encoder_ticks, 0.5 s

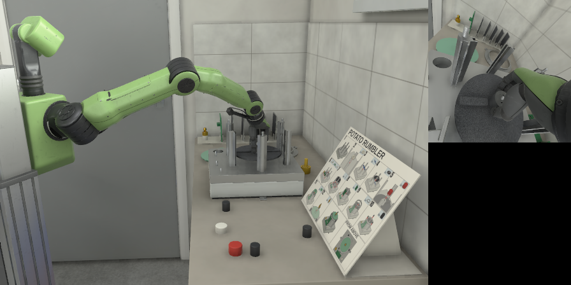R joints -50 134 63 32 128, 608 -501 898, 0 -1 -100, 99 12 0, 33, tips 16 23 124, 24 70 125, 7 72 126, -10 43 56. Torso joints 532. Base. Camera -668 -1114 1360, 81 51 -30, 53 -85 -2
1484,3572,2765,2412,3507,33,16,23,124,24,70,125,7,72,126,-10,43,56,532,0,0,2048

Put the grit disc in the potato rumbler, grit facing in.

1484,3572,2766,2412,3508,55,16,12,124,23,81,125,7,82,126,-10,42,61,532,0,0,2048
